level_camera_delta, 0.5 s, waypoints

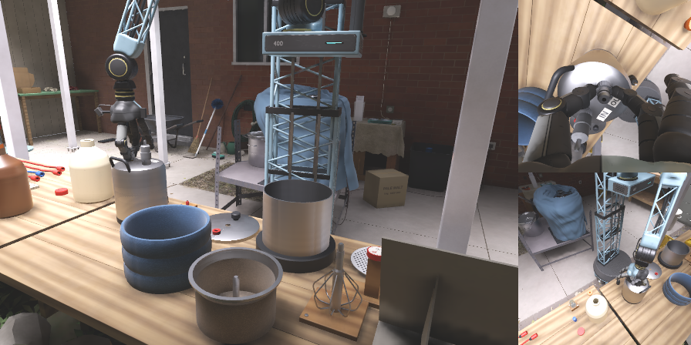R -431 280 1139, 0 100 1, 8 -1 100, 23, tips 0 -25 175, 30 106 170, 0 21 177, -30 107 170. Camera 507, 0 29 96, 100 -1 0

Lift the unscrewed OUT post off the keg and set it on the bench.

R499496501500425500485t500510497i500490506m500486495r500490506
